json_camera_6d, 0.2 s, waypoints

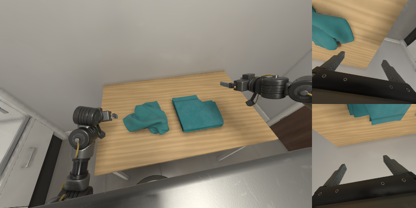R 414 -122 662, -16 -29 94, -97 21 -10, 110. L -280 79 675, -8 16 98, -98 15 -11, 110. Base. Head -10 53. Camera 762, 0 -60 -80
{"right": {"position": [0.414, -0.122, 0.662], "rotation": [0.173, 0.934, 0.313, -0.972, 0.213, -0.097], "gripper": 0.110}, "left": {"position": [-0.280, 0.079, 0.675], "rotation": [0.162, 0.977, -0.142, -0.983, 0.147, -0.107], "gripper": 0.110}, "base": [0.000, 0.000, 0.000], "head": [-0.183, 0.930]}

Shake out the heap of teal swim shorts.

{"right": {"position": [0.390, -0.089, 0.704], "rotation": [0.128, 0.934, 0.335, -0.991, 0.134, 0.005], "gripper": 0.110}, "left": {"position": [-0.281, 0.079, 0.675], "rotation": [0.163, 0.976, -0.147, -0.983, 0.148, -0.107], "gripper": 0.110}, "base": [0.000, 0.000, -0.001], "head": [-0.183, 0.930]}
